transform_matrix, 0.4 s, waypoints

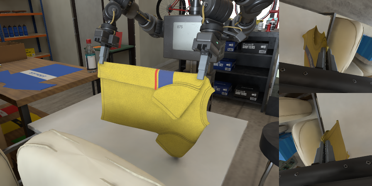R 725 -160 369, 38 -1 -92, -92 2 -38, 4. L 742 273 370, 38 -1 -92, 92 -3 38, 4. Base. Camera 1351 452 560, -77 -52 -37, -55 83 -3
right matrix: -0.022 -0.923 0.384 0.725 -1.000 0.019 -0.013 -0.160 0.005 -0.384 -0.923 0.369; gripper: 0.004
left matrix: 0.030 0.923 0.384 0.742 1.000 -0.027 -0.014 0.273 -0.002 0.384 -0.923 0.370; gripper: 0.004
base: 0.000 0.000 0.000

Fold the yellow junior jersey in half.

right matrix: -0.029 -0.912 0.409 0.734 -1.000 0.025 -0.013 -0.160 0.002 -0.409 -0.912 0.395; gripper: 0.005
left matrix: 0.032 0.910 0.412 0.752 0.999 -0.029 -0.015 0.273 -0.001 0.413 -0.911 0.397; gripper: 0.002
